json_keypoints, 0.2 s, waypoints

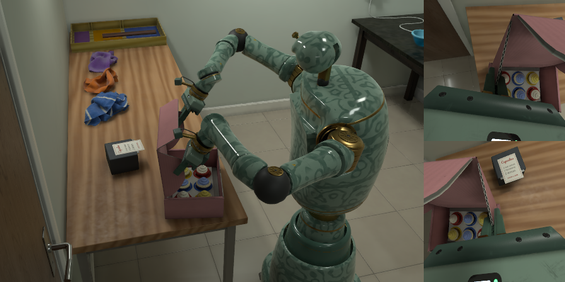R 563 -144 214, 55 13 -82, 21 -98 -1, 2. L 563 149 211, 55 -12 -82, -19 -98 1, 2. Base. Camera 530 1281 1083, -5 -83 -56, -100 6 1
{"right": {"points": [496.0, -159.7, 312.9, 560.3, -133.5, 214.4, 564.8, -155.0, 214.1]}, "left": {"points": [496.0, 162.8, 310.0, 560.5, 137.9, 211.3, 564.7, 159.6, 211.0]}, "base": [0.0, 0.0, 0.000]}

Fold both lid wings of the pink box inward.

{"right": {"points": [496.1, -133.2, 310.6, 559.3, -124.7, 208.5, 558.9, -144.7, 208.5]}, "left": {"points": [497.0, 136.3, 310.0, 560.4, 128.4, 208.0, 559.8, 148.4, 207.9]}}
